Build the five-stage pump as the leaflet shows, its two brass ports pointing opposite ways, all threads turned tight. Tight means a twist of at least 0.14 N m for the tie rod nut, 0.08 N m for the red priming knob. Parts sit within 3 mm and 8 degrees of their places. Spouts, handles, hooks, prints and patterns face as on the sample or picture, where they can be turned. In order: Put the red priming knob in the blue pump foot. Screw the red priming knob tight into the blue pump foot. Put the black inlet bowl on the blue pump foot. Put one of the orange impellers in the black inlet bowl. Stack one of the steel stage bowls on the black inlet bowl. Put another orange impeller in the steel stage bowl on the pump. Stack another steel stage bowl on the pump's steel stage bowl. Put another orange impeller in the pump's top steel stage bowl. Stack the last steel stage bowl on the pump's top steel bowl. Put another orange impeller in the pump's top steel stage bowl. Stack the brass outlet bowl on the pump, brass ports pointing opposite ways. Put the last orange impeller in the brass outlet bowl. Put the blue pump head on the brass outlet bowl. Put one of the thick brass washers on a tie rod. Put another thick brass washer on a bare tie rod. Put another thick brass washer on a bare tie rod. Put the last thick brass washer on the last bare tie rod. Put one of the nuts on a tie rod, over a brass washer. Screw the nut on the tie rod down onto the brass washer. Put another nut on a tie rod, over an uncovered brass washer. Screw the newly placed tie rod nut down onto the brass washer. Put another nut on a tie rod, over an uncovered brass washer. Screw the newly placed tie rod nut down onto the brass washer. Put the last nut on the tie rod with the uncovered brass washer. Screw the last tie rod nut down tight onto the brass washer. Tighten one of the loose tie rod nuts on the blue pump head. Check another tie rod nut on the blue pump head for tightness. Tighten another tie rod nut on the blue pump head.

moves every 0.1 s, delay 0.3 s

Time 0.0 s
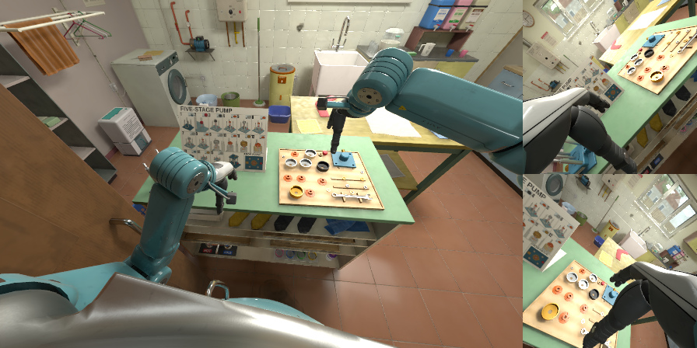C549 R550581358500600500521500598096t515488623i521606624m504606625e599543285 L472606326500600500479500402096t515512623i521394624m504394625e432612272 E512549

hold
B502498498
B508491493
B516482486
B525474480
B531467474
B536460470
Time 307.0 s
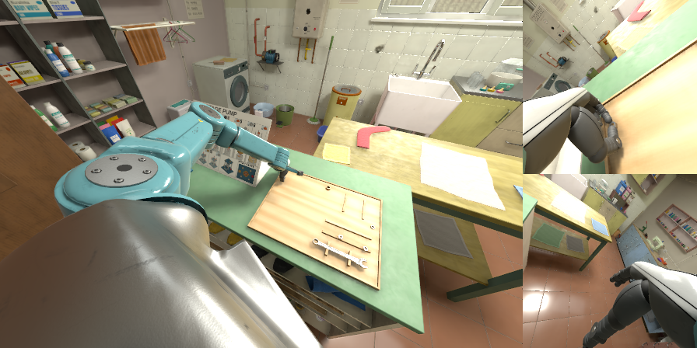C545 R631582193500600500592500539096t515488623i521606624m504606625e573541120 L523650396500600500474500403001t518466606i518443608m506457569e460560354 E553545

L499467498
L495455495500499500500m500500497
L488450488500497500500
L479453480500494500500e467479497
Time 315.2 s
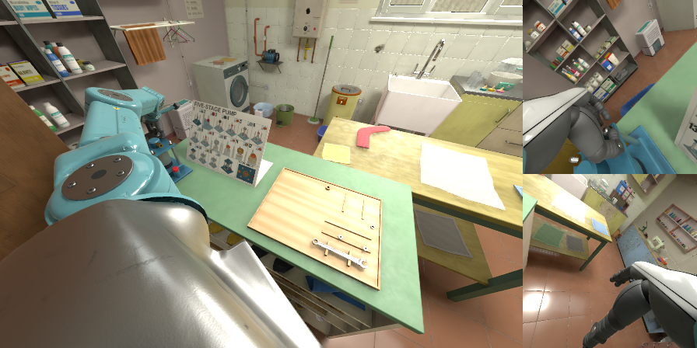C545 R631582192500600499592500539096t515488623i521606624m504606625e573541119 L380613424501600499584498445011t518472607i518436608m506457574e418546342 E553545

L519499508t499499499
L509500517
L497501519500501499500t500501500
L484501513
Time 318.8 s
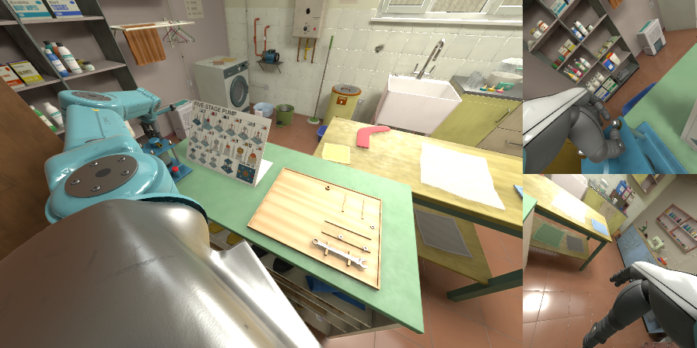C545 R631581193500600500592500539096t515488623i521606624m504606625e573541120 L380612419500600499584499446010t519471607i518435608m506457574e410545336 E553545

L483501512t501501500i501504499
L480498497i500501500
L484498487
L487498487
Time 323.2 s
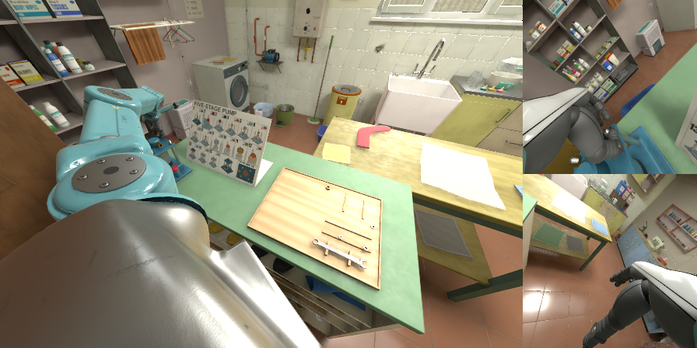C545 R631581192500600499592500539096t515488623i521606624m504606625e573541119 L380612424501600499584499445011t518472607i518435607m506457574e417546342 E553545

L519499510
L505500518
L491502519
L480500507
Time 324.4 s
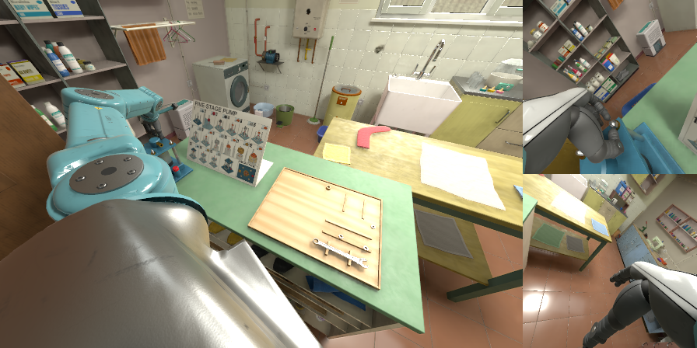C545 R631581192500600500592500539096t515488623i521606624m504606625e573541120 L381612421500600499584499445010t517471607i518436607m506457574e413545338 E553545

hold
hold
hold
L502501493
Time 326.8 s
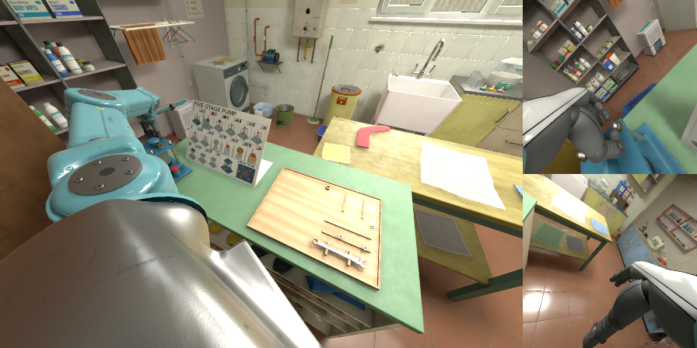C545 R631581193500600500592500539096t515488623i521606624m504606625e573541120 L379612420500600499584499446010t518472607i518436608m506457574e411545337 E553545

L487501517
L479499502
L485498489
L495499486
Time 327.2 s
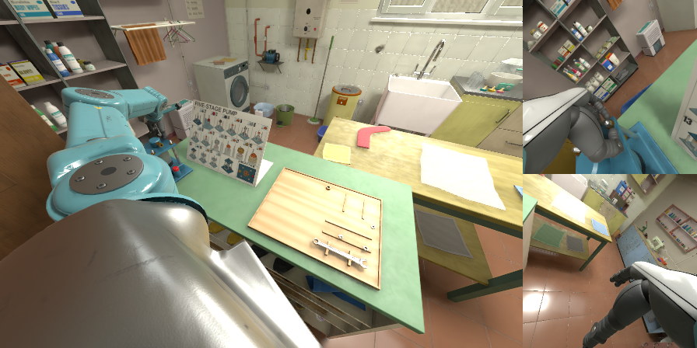C545 R631581192500600500592500539096t515488623i521606624m504606625e573541120 L384612423501600499584499446010t517470607i517434608m506457574e414545339 E553545

L506499493
L511500501t498497498
Lt500499499
hold
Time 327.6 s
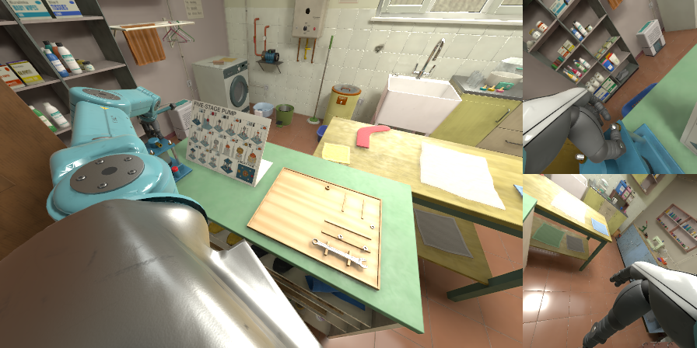C545 R631581193500600500592500539096t515488623i521606624m504606625e573541120 L379612421500600499584499445012t518473607i518436608m506457574e413545339 E553545

L500499499
hold
hold
L500488500t500501501i500499500
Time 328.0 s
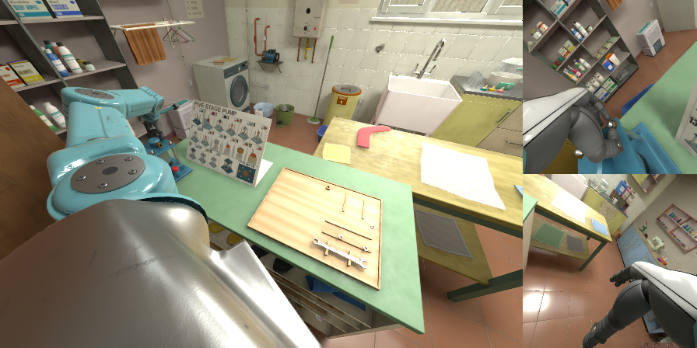C545 R631581192500600500592500539096t515488623i521606624m504606625e573541120 L381612421500600499584499445009t517470606i518436608m506457574e412544338 E553545

L502476499500501500500e489499491
L511468495500503500500e484499485
L523468491500505500500t500501500
L536481485500509500500
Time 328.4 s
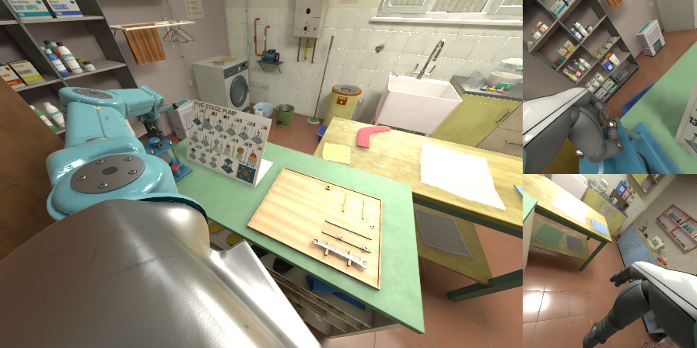C545 R631581192500600500592500539096t515488623i521606624m504606625e573541119 L382610421500600499584499445009t518470606i518435608m506457574e411544337 E553545

L547498481500512500500
L552508479500512500500
L553511478500512500500
L553512478499513499500
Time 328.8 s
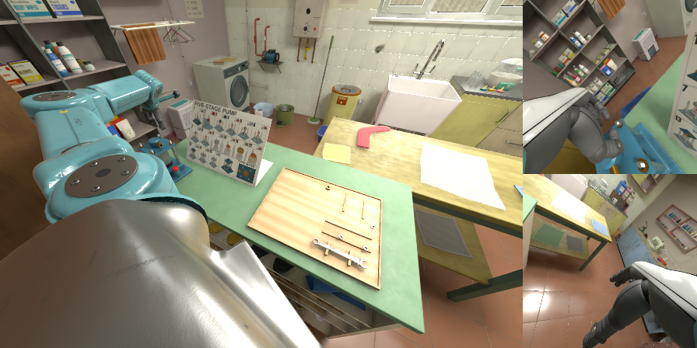C545 R631581192500600500592500539096t515488623i521606624m504606625e573541120 L391598418500600500579500439010t518471607i518435608m506457574e404543330 E553545

L553511478499513499500e497502496
L554511478499513499500e499503499
L554510478499513499500e502502503
L553510478499513499500e505500507
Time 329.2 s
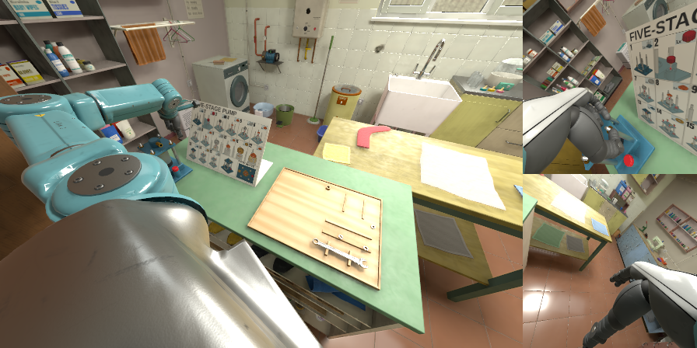C545 R631581192500600500592500539096t515488623i521606624m504606625e573541120 L413602409499600501567501426011t518471606i518435608m506457574e399542324 E553545

L552510478499513500500e507501509
L552510479500513500500
L553510479500513499500
L552509479499512499500
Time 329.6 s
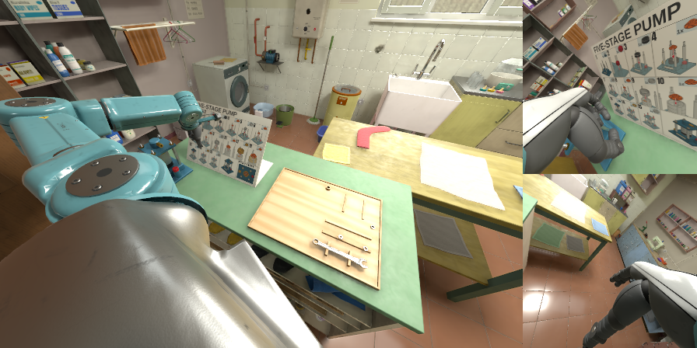C545 R631582193500600500592500539096t515488623i521606624m504606625e573541120 L435606400500600500552500414011t518471606i518435608m506457574e400543325 E553545

L552509478499512500500
L552510479500513500500
L552510479500513500500
L552509479499513499500
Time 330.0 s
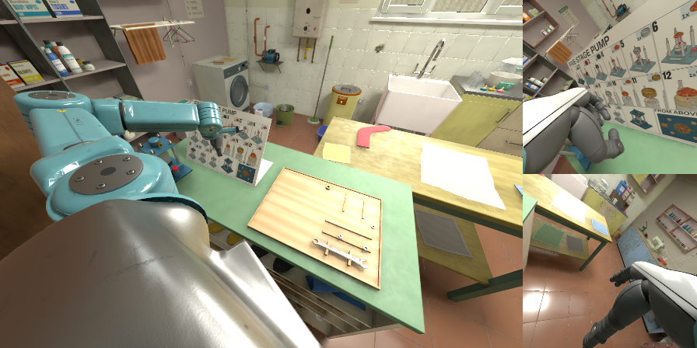C545 R631581192500600500592500539096t515488623i521606624m504606625e573541120 L457609391500600500535500406011t518471606i518435608m506457574e405542330 E553545

L552509479499512499500
L553509478500512500500
L553509478500513500500e540503524
L552509479500513500500e541504520
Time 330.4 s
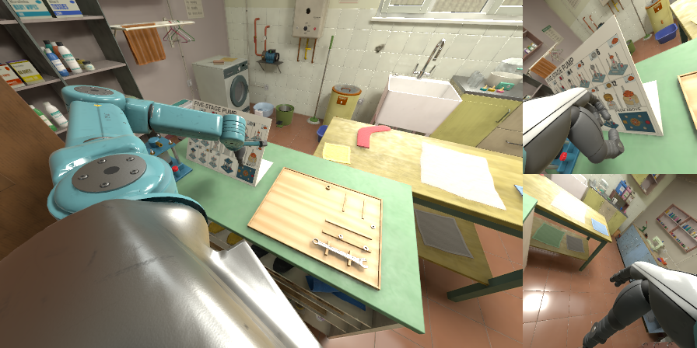C545 R631581192500600500592500539096t515488623i521606624m504606625e573541120 L479613381500600500516500401011t518471606i518435608m506457574e415544340 E553545

L552508480500513499500e543505517
L552511478500513500500e545508515
L553509479500513499500e547506512
L552509479500512499500
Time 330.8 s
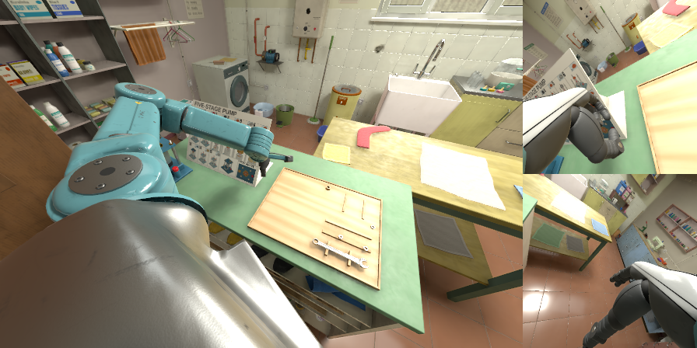C545 R631581193500600500592500539096t515488623i521606624m504606625e573541120 L502618373500600500498500400011t518471606i518435608m506457574e432546350 E553545

L552508479500512500500
L552509478500513500500
L552509479500513499500
L552509479500513499500e545505496
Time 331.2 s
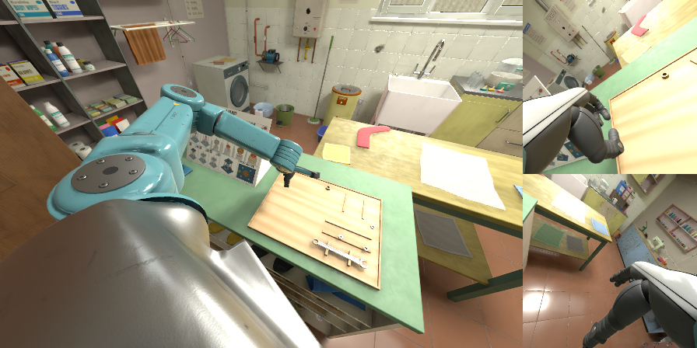C545 R631581193500600499592500539096t515488623i521606624m504606625e573541120 L524622363500600500480500402011t518471606i518435608m506457574e451549355 E553545

L552509479500513500500
L552508479500513500500
L552509478500512499500
L552509479500512499500e542507484
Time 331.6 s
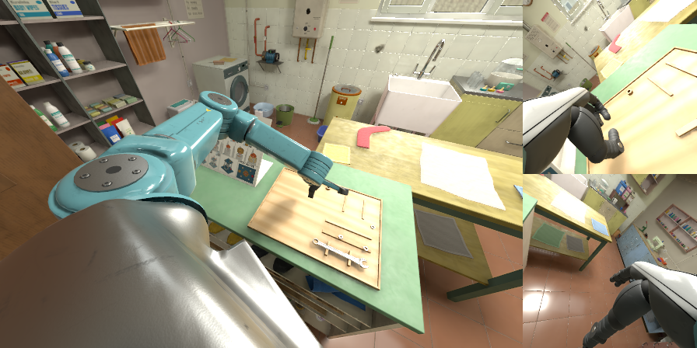C545 R631581192500600499592500539096t515488623i521606624m504606625e573541120 L546626354500600500462500408011t518471606i518435608m506457574e472553355 E553545

L552509479500513499500e542506481
L552509479500513500500e539507478
L552509478500513500500e539509474
L550512479500512499500e537510471
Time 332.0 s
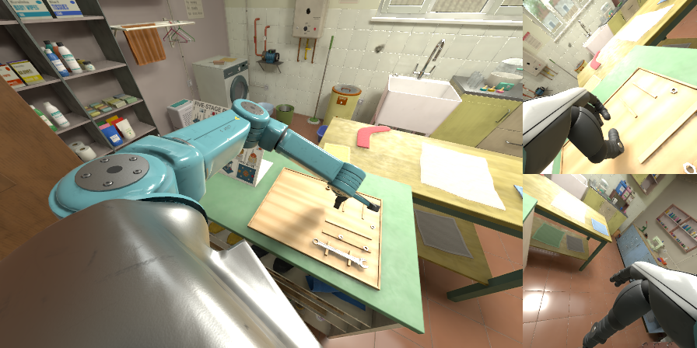C545 R631581192500600499592500539096t515488623i521606624m504606625e573541120 L569630345500600500446500416011t518471606i518435608m506457574e491556349 E553545

L545514482500511499500e532512470
L530518488500507499500e523513475
L515520494500504499500
L504514499
